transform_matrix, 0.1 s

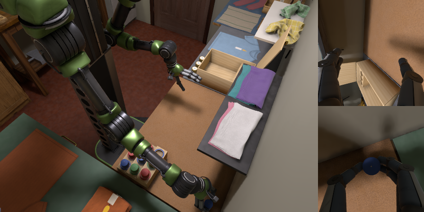R 718 -274 869, 45 -12 -88, -26 -97 0, 30, tips 0 -24 145, 12 23 146, -12 24 147. L 376 213 1001, 84 0 -55, -55 0 -84, 126, tips 0 75 145, 12 -75 147, -12 -74 147. Base. Camera 647 -572 1909, -31 50 -81, 86 51 -1
right matrix: 0.852 -0.262 0.454 0.718 -0.230 -0.965 -0.124 -0.274 0.470 0.001 -0.882 0.869; gripper: 0.030; thumb: 0.000 -0.024 0.145; index: 0.012 0.023 0.146; middle: -0.012 0.024 0.147
left matrix: 0.005 -0.545 0.838 0.376 -1.000 -0.003 0.004 0.213 0.001 -0.838 -0.545 1.001; gripper: 0.126; thumb: 0.000 0.075 0.145; index: 0.012 -0.075 0.147; middle: -0.012 -0.074 0.147
base: 0.000 0.000 0.000

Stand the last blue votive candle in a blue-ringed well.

right matrix: 0.849 -0.270 0.453 0.699 -0.238 -0.963 -0.128 -0.271 0.471 0.000 -0.882 0.890; gripper: 0.016; thumb: 0.000 -0.014 0.142; index: 0.012 0.015 0.144; middle: -0.012 0.014 0.144
left matrix: 0.004 -0.546 0.838 0.376 -1.000 -0.003 0.003 0.213 0.001 -0.838 -0.546 1.001; thumb: 0.000 0.076 0.145; index: 0.012 -0.074 0.147; middle: -0.012 -0.074 0.146
